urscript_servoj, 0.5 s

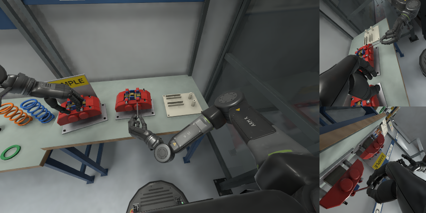R joints 73 19 -124 116 -42 -75 20, 427 50 132, 100 0 4, 0 100 -8, 3, tips 15 37 124, 24 56 125, 6 54 125, -10 43 56, -22 42 51. L joints 62 68 -46 102 107 -79 -40, 425 300 239, 1 0 -100, -34 94 -1, 20, tips 15 -29 125, 21 -64 126, 4 -64 125, -12 -65 122, -28 -67 109. Torso joints 335. Base. Head -8 48. Camera 77 -9 604, 65 -10 -75, -14 -99 0
servoj([1.2691, 0.3252, -2.1595, 2.0213, -0.7279, -1.3082, 0.3569]) # right
rq_move(246) # right
set_thumb([0.015, 0.037, 0.124]) # right
set_index([0.024, 0.056, 0.125]) # right
set_middle([0.006, 0.054, 0.125]) # right
set_ring([-0.010, 0.043, 0.056]) # right
set_little([-0.022, 0.042, 0.051]) # right
servoj([1.0739, 1.1922, -0.8003, 1.7826, 1.8630, -1.3839, -0.6952]) # left
rq_move(201) # left
set_thumb([0.015, -0.029, 0.125]) # left
set_index([0.021, -0.064, 0.126]) # left
set_middle([0.004, -0.064, 0.125]) # left
set_ring([-0.012, -0.065, 0.122]) # left
set_little([-0.028, -0.067, 0.109]) # left
set_torso([0.335])
set_base([0.000, 0.000, 0.0000])
set_head([-0.1412, 0.8361])

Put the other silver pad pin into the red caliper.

servoj([1.2749, 0.3347, -2.1583, 1.9734, -0.7522, -1.2714, 0.3798]) # right
rq_move(255) # right
set_thumb([0.015, 0.045, 0.122]) # right
set_index([0.022, 0.050, 0.124]) # right
set_middle([0.006, 0.051, 0.124]) # right
set_little([-0.021, 0.041, 0.051]) # right
rq_move(202) # left
set_base([0.000, 0.000, 0.0002])
